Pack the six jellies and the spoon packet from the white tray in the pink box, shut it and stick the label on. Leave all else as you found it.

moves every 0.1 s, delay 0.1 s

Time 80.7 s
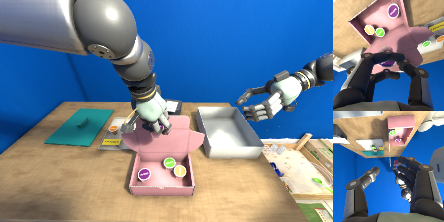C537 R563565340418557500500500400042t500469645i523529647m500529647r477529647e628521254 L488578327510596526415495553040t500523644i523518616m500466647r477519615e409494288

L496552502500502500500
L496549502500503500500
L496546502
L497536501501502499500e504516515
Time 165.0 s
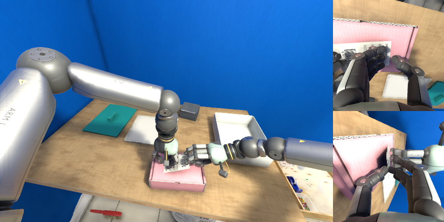C537 R522627331410544506456410503000t500491645i523518646m500505645r477518647e627554271 L497631332498600500400498506013t500516645i523485646m500485646r477485646e431527319

L500510499
L499509498
Lr500499501
L498505499
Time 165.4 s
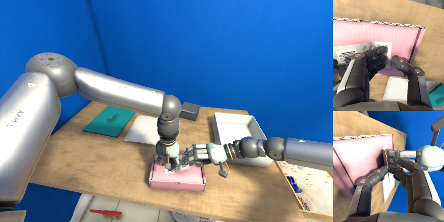C537 R522627331410544506456410503000t500491645i523518646m500505645r477518647e627554271 L498634332499600501400499506012t500517645i523485646m500486646r477486645e433530321

Lm500498501
Li500499501r500498502
Rt500498500m500507501 Lr500497502
Rt500496500m500506499 Lm500497502
Rt500495500
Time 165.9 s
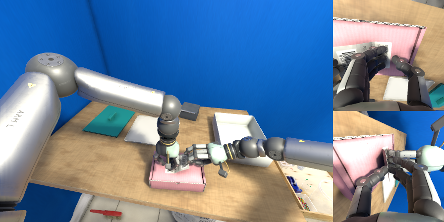C536 R522627331410544506456410503000t500491645i523518646m500506645r477518647e627555271 L499634333499600501400499506013t500517645i523486646m500487646r477487646e433530321

Rt500495500m500507500 Lm500496502r500496503
Rm500509502 Li500498501
Rt500499500m500509502 Lr500495503
Rt500504500 Lm500495502
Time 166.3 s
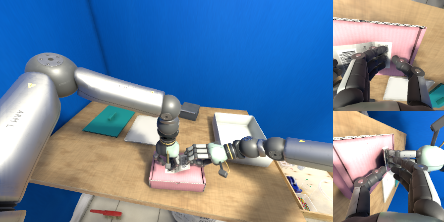C536 R522627331410544506456410503011t500486645i523518646m500515645r477518647e627555271 L498634333499600501400499506012t500517645i523486646m500487646r477487646e433530321

Rt500507500 Lr500494503
Rt500510500m500501500 Li500497501m500494502
Rt500509499 Lr500493503
hold
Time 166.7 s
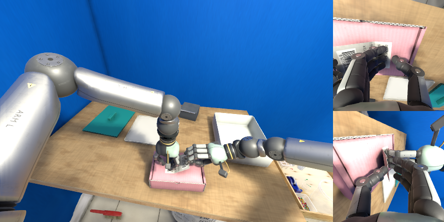C536 R522627331410544506456410503011t500491645i523518646m500520646r477518647e627555271 L499634333499600501400499506012t500517645i523486646m500487646r477487646e433530321

Rt500502499 L498506499m500494502r500493503
Rt500496499 Lm500494502r500493503
Rt500492499 Lr500492503
R505500499t500493498 Lm500493502
